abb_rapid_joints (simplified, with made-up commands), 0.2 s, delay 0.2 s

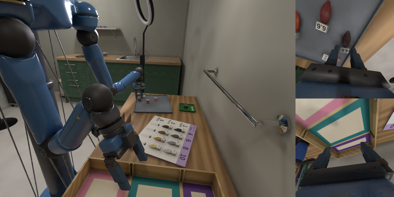R joints 15 5 137 0 -114 0, 462 -316 189, 44 -12 -89, 25 97 0, 94. L joints 60 12 99 0 -111 53, 290 580 31, 0 0 -100, -92 -39 0, 38. Torso joints 638. Base. Camera 539 -617 540, -13 91 -39, 99 15 2
T_ROB_R: MoveAbsJ [14.5,4.6,136.7,-0.3,-114.3,0.0], v10, fine, tool0;
T_ROB_R: g_MoveTo 94.0;
T_ROB_L: MoveAbsJ [60.0,11.9,99.2,-0.2,-111.0,52.8], v10, fine, tool0;
T_ROB_L: g_MoveTo 38.0;
Set_torso [638.4];
Set_base [0.0,0.0,0.0];

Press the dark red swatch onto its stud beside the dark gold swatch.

T_ROB_L: MoveAbsJ [60.0,11.8,98.8,-0.2,-110.5,52.8], v10, fine, tool0;
T_ROB_L: g_MoveTo 12.0;
Set_base [0.3,-0.2,0.0];
